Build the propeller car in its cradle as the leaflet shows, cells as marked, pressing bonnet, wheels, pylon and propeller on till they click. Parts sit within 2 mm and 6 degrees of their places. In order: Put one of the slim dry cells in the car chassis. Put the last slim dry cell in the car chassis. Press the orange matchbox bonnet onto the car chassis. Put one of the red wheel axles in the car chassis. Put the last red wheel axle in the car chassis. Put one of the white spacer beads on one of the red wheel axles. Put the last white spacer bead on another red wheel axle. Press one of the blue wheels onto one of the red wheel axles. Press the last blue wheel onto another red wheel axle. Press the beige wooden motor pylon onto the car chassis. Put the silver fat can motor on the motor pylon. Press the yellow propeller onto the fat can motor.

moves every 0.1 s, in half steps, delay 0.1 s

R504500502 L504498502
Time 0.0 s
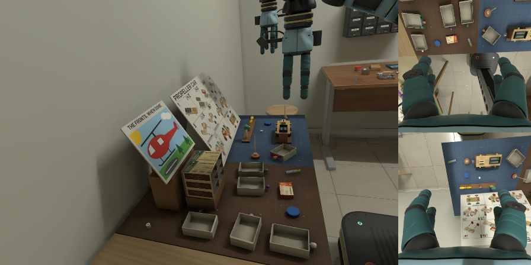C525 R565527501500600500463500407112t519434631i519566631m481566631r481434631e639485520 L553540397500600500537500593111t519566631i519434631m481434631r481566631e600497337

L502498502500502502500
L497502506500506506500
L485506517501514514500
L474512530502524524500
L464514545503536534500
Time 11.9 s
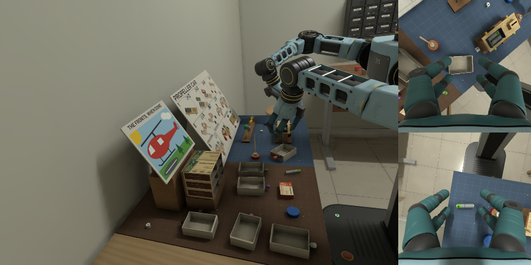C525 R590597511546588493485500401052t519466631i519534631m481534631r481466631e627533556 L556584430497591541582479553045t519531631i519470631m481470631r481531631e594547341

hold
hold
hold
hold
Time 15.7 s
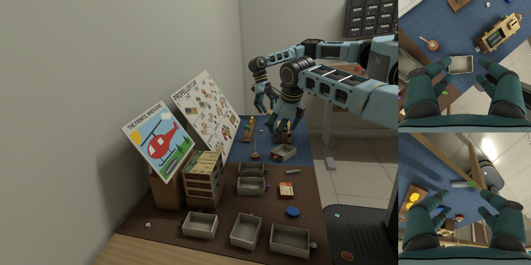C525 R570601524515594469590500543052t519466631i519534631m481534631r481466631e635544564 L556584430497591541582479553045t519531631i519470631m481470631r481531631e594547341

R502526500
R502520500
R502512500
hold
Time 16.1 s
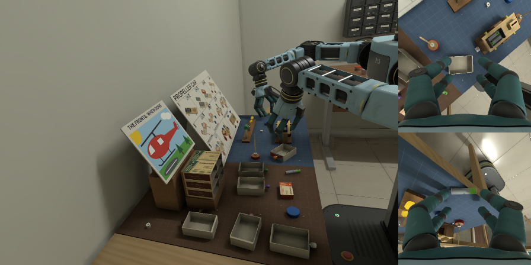C525 R569606524515594469590500543052t519466631i519534631m481534631r481466631e634546564 L556584430497591541582479553045t519531631i519470631m481470631r481531631e594547341

hold
Rt500505500i500495500m500495500r500505500
hold
Ri500495500m500495500r500505500
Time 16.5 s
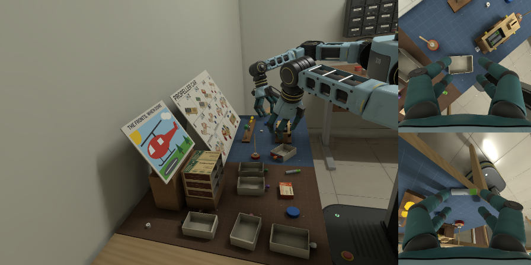C525 R569606524514594469590501543051t518467631i519533631m481533631r481467631e634546564 L556584430497591541582479553045t519531631i519470631m481470631r481531631e594547341

Rt500505500i500495500m500495500r500505500
Rr500503500
Ri500498500m500498500r500502500
Rt500503500i500496499m500496499r500504499
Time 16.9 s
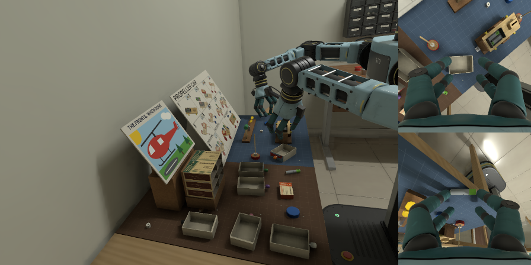C525 R569606524513594469590501543043t518468631i519528631m481527631r481472631e634546564 L556584429497591541582479553045t519531631i519470631m481470631r481531631e594547341

Rt500507499i500490498m500490498r500510498
Rt500511498i500484496m500484496r500516496
Rt501512498i500485496m500486496r500514496
Rt501513498i500485496r500510497
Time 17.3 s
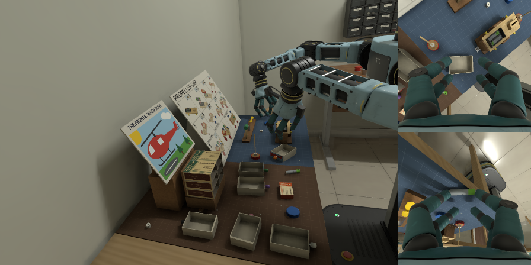C525 R569606524513594469590501543039t518469631i519524631m481516629r481484629e634546564 L556584429497591541582479553045t519531631i519470631m481470631r481531631e594547341

Rt500510499i500489498m500499500r500501500
Rt500508499i500492498m500505502r500495502
Rt500506500i500494499m500507503r500492503
Rt500505500i500496499m500508502r500492502
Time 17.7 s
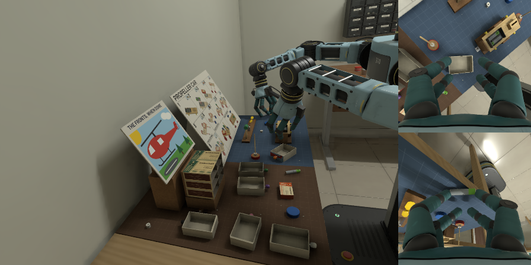C525 R569606524514594469590501543039t518470631i519525631m481514628r481486628e634546564 L556584429497591541582479553045t519531631i519470631m481470631r481531631e594547341

Rt500504500i500497500m500506502r500494502
Rm500505501r500495501
R504484498500496498500t501503500i500498500m500504501
R504448492500492498500i500497499
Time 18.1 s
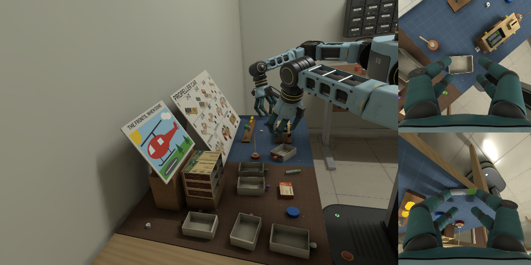C525 R569606524514594469590501543041t518469631i519526631m481521630r481479630e634546564 L556584430497591541582479553045t519531631i519470631m481470631r481531631e594547341

R501404472500484498500t500503500i500496499m500501500
R502372446500472498500e469446471
R501368412500460500500e448442452
R500386378500450500500e434446432
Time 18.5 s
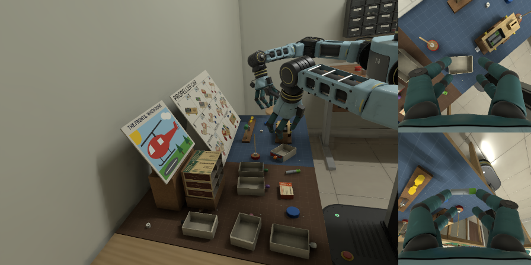C525 R569591519517594471585500552040t518470631i519527631m481522631r481478630e632541563 L556583430497591541582479553045t519531631i519470631m481470631r481531631e594547341

R499418352500442498500
R500452334500440498500
R502480326500440498500
R502500322498442500500
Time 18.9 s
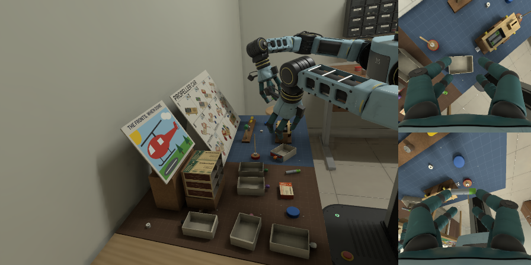C525 R569578494526594479564499577040t518470631i519527631m481522630r481478630e621533550 L556584430497591541582479553045t519531631i519470631m481470631r481531631e594547341

R502522330498446500500i500496499
R503548342498454500500
R504562378498466502500
R503564426498480502500
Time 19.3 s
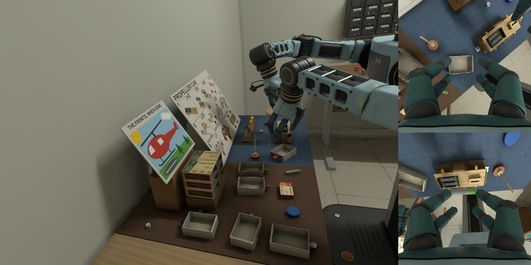C525 R569582467533594488538499593040t518470631i519527631m481522630r481478630e609534528 L556584429497591541582479553045t519531631i519470631m481470631r481531631e594547341

R503548466498490502500
R502530492
hold
hold
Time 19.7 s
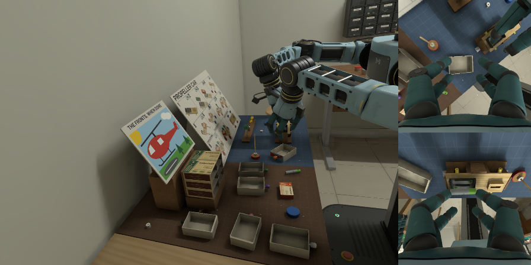C525 R569589460533594490531499595040t518470631i519527631m481522630r481478630e606539519 L556584430497591541582479553045t519531631i519470631m481470631r481531631e594547341

hold
hold
R502502500498504502500
R502506498498508502500
hold
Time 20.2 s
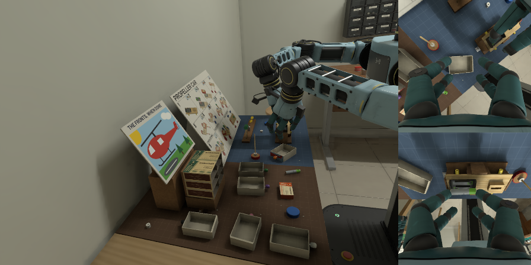C525 R569590460533594489532500595040t518470631i519527631m481522630r481478630e606539520 L556584429497591541582479553045t519531631i519470631m481470631r481531631e594547341

R502502498500504500500
hold
hold
hold
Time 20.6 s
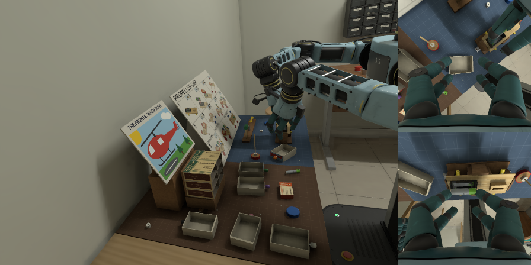C525 R569590459532594488535500594040t518470631i519527631m481522630r481478630e606539520 L556584429497591541582479553045t519531631i519470631m481470631r481531631e594547341

hold
R502502502
R502506502
R502510502
R502510502
